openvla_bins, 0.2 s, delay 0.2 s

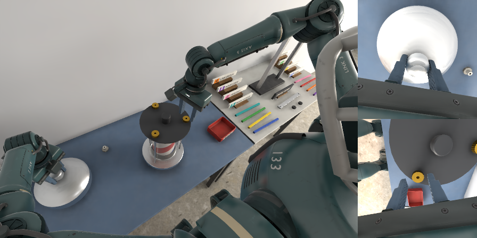R 30 -18 612, -11 62 78, -76 -56 33, 40. L -431 199 623, -11 62 77, 28 -73 63, 39. Base. Camera 766, 11 -63 -77

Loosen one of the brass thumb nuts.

128 128 128 128 128 128 92 127 130 131 128 128 128 68 128 128 128
